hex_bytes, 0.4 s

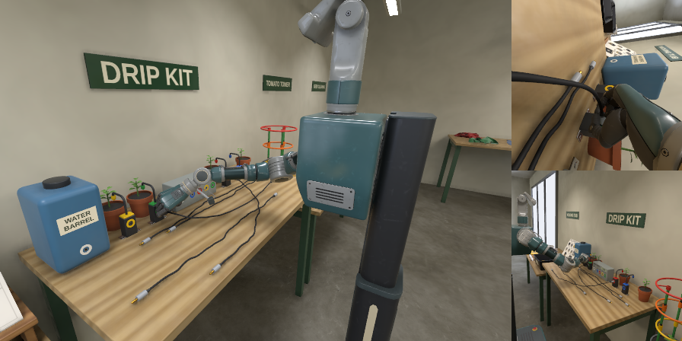R -368 476 862, -63 74 24, -43 -7 -90, 0, tips 20 39 106, 20 53 107, 7 45 66, -10 42 59, -22 41 53. Base. Camera 513, 0 31 95, 100 -2 0

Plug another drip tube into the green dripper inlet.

80780080B7BA7FE844FF98008008007FF81280C8007F38248037FE81D8087F381980D7FF7FD
